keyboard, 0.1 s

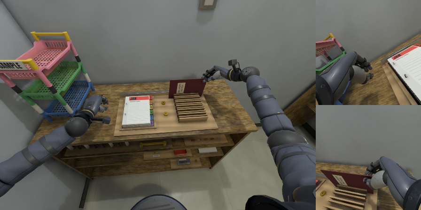R 271 457 608, -67 73 12, 4 -13 99, 10, tips 15 34 124, 21 59 125, 4 59 125, -13 59 122, -28 61 110. L -274 506 448, 7 82 56, 6 56 -83, 8, tips 15 -35 124, 21 -58 126, 4 -58 125, -12 -59 122, -28 -61 109. Base. Head -8 48. Camera 612, 0 75 66, 100 0 0

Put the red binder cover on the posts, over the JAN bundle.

R> a1 f1
